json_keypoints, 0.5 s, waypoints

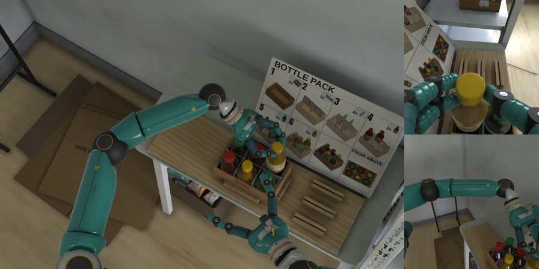R 385 -49 455, 47 85 -24, 88 -48 3, 126, tips 0 -75 146, 12 74 147, -12 74 147. L 630 -37 223, -3 -81 -59, -100 4 -1, 21, tips 0 19 145, 12 -20 146, -12 -19 146. Camera 2 -255 1768, 34 25 -91, 45 -89 -7
{"right": {"points": [328.1, -151.1, 483.8, 320.8, -14.3, 452.4, 448.9, -84.5, 456.8], "thumb": [0.0, -74.9, 145.6], "index": [11.5, 73.6, 146.7], "middle": [-11.5, 73.6, 146.7]}, "left": {"points": [633.0, 59.8, 293.8, 609.2, -36.0, 222.6, 650.3, -37.6, 222.9], "thumb": [0.0, 19.0, 144.8], "index": [11.5, -20.0, 146.4], "middle": [-11.5, -18.6, 145.8]}}

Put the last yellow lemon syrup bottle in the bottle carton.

{"right": {"points": [327.9, -150.9, 483.9, 320.5, -14.2, 452.5, 448.6, -84.4, 456.9]}, "left": {"points": [633.3, 60.5, 244.4, 617.0, -35.6, 173.2, 643.2, -36.6, 173.4], "thumb": [0.0, -1.8, 135.9], "index": [11.5, -1.4, 138.9], "middle": [-11.5, -2.3, 140.1]}}
